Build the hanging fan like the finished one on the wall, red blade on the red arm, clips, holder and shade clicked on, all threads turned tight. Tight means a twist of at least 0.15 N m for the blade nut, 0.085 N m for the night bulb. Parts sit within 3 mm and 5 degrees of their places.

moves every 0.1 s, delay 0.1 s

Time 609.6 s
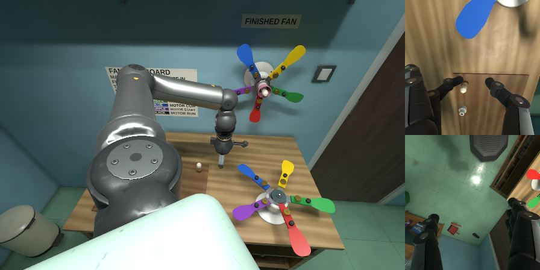C542 R631580221499600499457500590126t500425645i523574647m500574647r477574647e591496158 L516653382502600506482506402034t500531644i523402633m500479645r477398630e450554369 E564542

L439515521499484500500t500498501i500497498m500492502r500500499
L440517521499484500500e468497483
L439518521500484500500i500497497r500498498e472498485
L440518521500485500500t500499500i500497497e477498487
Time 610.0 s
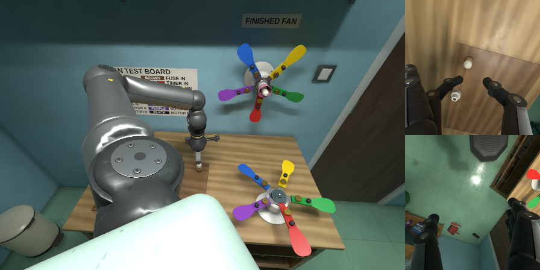C542 R631579221499600499457500590126t500425645i523574647m500574647r477574647e591496159 L490659392500600505506505400037t500529645i523400632m500474646r477402633e433551362 E564542

L439519521500485500500e482498489
L444518519500487500500r500495495e489500491
L450517517500489500500i500499499
L459516514500492500500
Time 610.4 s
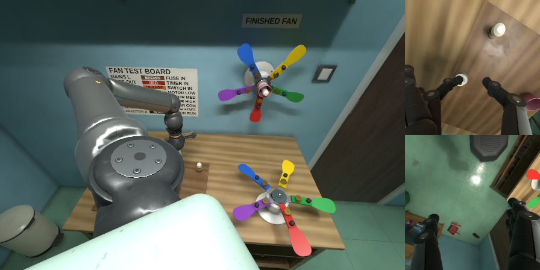C542 R632580221499600499457500590126t500425645i523574647m500574647r477574647e591496159 L465668401499600504527504404037t500528645i523398629m500474646r477403634e425551356 E564542

L469515510500494500500
L481514506501496500500
L491513502501498500500
L498507499
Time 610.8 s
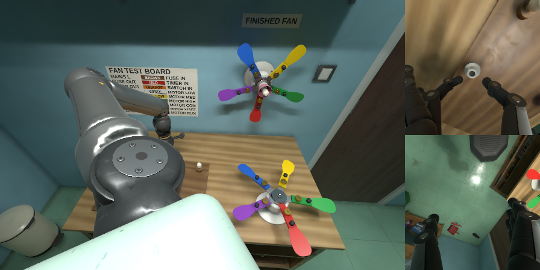C542 R632580221499600499457500590126t500425645i523574647m500574647r477574647e591496159 L453675406498600504535504406037t500528645i523398629m500474646r477402633e425551356 E564542

hold
hold
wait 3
L500498498
hold
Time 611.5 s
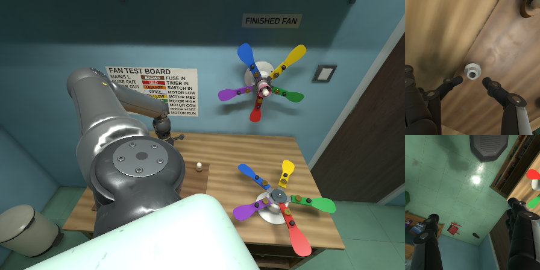C542 R632580221499600499457500590126t500425645i523574647m500574647r477574647e591496159 L453676406498600504535504406037t500528645i523398629m500474646r477402633e426551357 E564542

hold
hold
L499503500
L498507501
L499509501
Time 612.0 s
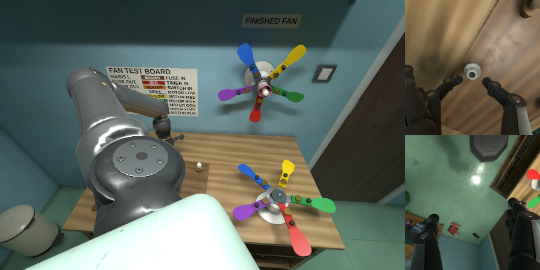C542 R632580221499600499457500590126t500425645i523574647m500574647r477574647e591496159 L453677406498600504535504407037t500528645i523398629m500474646r477402633e426551357 E564542

L500510499
L500510499
L500509498
L500504499
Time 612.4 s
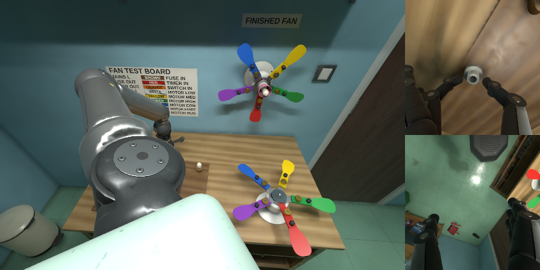C542 R632580221499600499457500590126t500425645i523574647m500574647r477574647e591496159 L453681406498600504535504406037t500528645i523398629m500474646r477402633e429553359 E564542

L499500499
hold
hold
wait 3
L499499499500501500500t500497500m500503500
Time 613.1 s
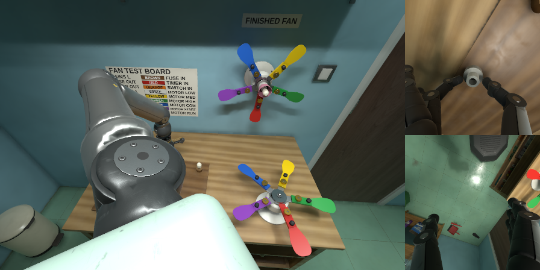C542 R632580221499600499457500590126t500425645i523574647m500574647r477574647e591496159 L453683406498600504535504407037t500528645i523398629m500474646r477402633e430553360 E564542

Lt500493500m500507500
Lt500490500m500510500
L500499498t500488500m500511500
Lt500497499i500501501m500505498r500496496
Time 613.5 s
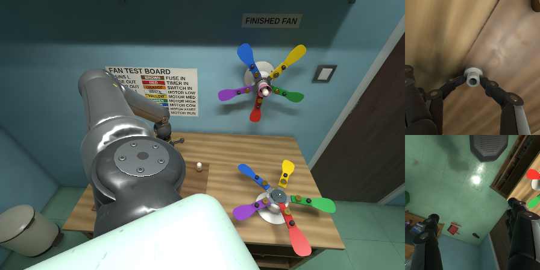C542 R632580221499600499457500590126t500425645i523574647m500574647r477574647e591496159 L453683406498600504534504406024t500522645i523398629m500481647r477402633e430553360 E564542

Lt500492497i500504504m500512495r500498498
Lt500488495i500506505m500520491r500501501
Lt500486494i500506505m500521491r500504503
Li500506505r500505504
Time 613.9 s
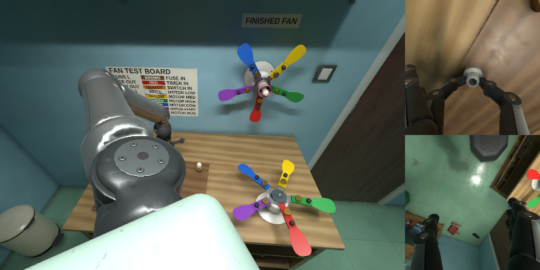C542 R632580221499600499457500590126t500425645i523574647m500574647r477574647e591496159 L453683406498600504534504406018t500519644i523401633m500484645r477404635e430553360 E564542

Lt500486495i500506505m500520492r500505504
L500496499i500507505r500505504
L502485498500501500500
L508473495500502500500
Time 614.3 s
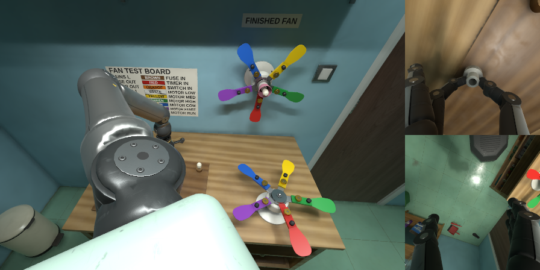C542 R632580221499600499457500590126t500425645i523574647m500574647r477574647e591496159 L453682406498600504534504406018t500519644i523409638m500484646r477409639e430553360 E564542

L525467488500506500500i500505503
L543466482500511500500
L555471479500514500500i500505503
L561476477500516500500
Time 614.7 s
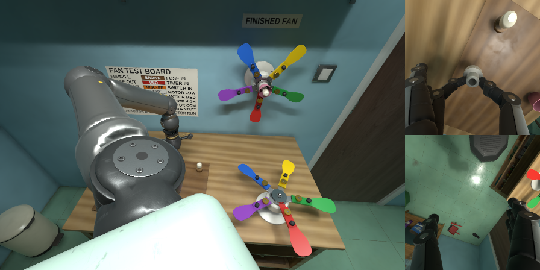C542 R632579221499600499457500590126t500425645i523574647m500574647r477574647e591496159 L467668401499600505523505403018t500519644i523414641m500483646r477413641e425550357 E564542

L561480477500517500500
L560480476500517500500i500502501
L561480475500518500500
L560481474500518500500
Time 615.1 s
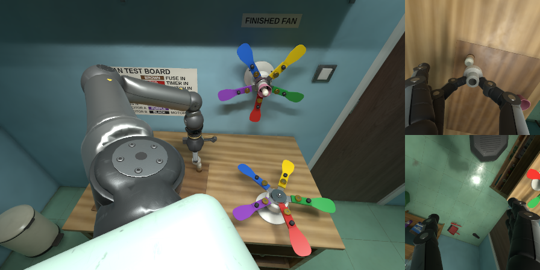C542 R631580221499600499457500590126t500425645i523574647m500574647r477574647e591496159 L493660391500600505497505400018t500519644i523416643m500483646r477413641e432551361 E564542

L560483472500519500500i500502501
L561484470500520500500
L561487468500520500500e551505517
L559489468500519500500e555501514
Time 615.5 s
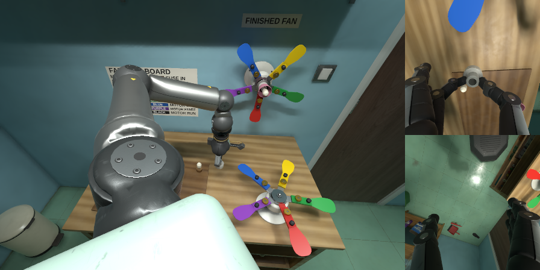C542 R631580221499600499457500590126t500425645i523574647m500574647r477574647e591496159 L519653378501600505468505405018t500519644i523418644m500483646r477413641e448554368 E564542

L558491467500519500500
L558493464500520500500
L557495463500520500500
L556496463500519500500
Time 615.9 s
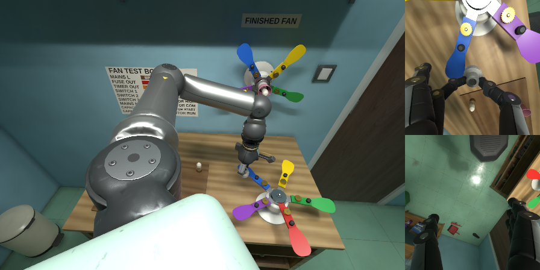C542 R631580221499600499457500590126t500425645i523574647m500574647r477574647e590496159 L545650364503600504442505419018t500519644i523418644m500483646r477413641e472555373 E564542

L553497464500517500500e560500493
L547498468500515500500e555491490
L539498474500512499500e546492489
L531500479500509499500
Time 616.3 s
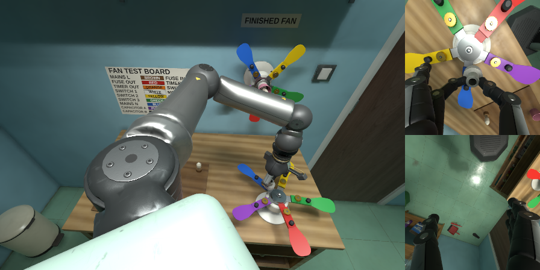C542 R631580221499600499457500590126t500425645i523574647m500574647r477574647e590496159 L567650349503600503424504436018t500519644i523418644m500483646r477413641e497554370 E564542

L520504486500506499500
L510506493500504500500
L503504497
L500501499
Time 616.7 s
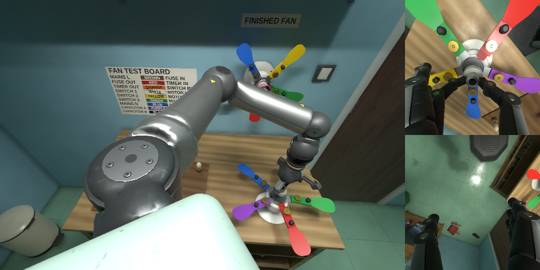C542 R631580221499600499457500590126t500425645i523574647m500574647r477574647e590496159 L575652344503600503418504442018t500519644i523418644m500483646r477413641e508554366 E564542

L499500499
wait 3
L499499500
hold
hold
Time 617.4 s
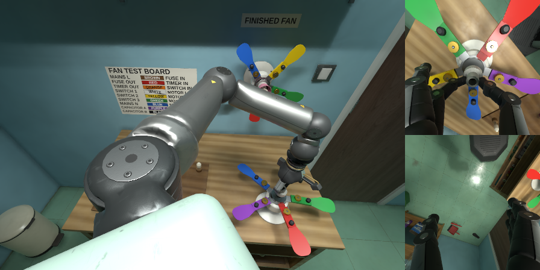C542 R631580221499600499457500590126t500425645i523574647m500574647r477574647e590496158 L575652344503600502418504442018t500519644i523418644m500483646r477413641e508555366 E564542

L499499500
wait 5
L499500499
L499502499
L499504499
